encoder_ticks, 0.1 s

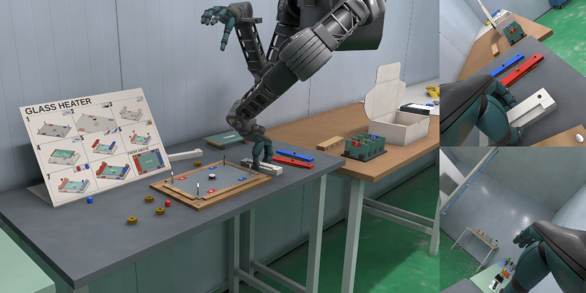R joints 10 6 -27 141 28 -64 -6, 419 41 449, 46 54 -70, 44 54 71, 96, tips 15 -12 123, 21 106 124, 4 106 125, -13 107 122. L joints 66 36 -116 100 105 -49 -95, 280 95 19, 0 0 -100, 80 60 0, 29, tips 15 -24 124, 24 -68 125, 7 -68 126, -10 -40 60. Torso joints 527. Base. Camera 746 1420 546, -22 -92 -31, -97 24 0
2163,2119,1737,3655,2364,1318,1981,96,15,-12,123,21,106,124,4,106,125,-13,107,122,2794,2459,725,3181,3242,1492,972,29,15,-24,124,24,-68,125,7,-68,126,-10,-40,60,527,0,0,2048

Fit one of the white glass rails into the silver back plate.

2164,2118,1737,3655,2363,1317,1982,96,15,-12,123,21,106,124,4,106,125,-13,107,122,2825,2471,713,3214,3250,1495,992,14,17,-46,118,23,-58,122,6,-56,122,-10,-41,57,527,0,0,2048
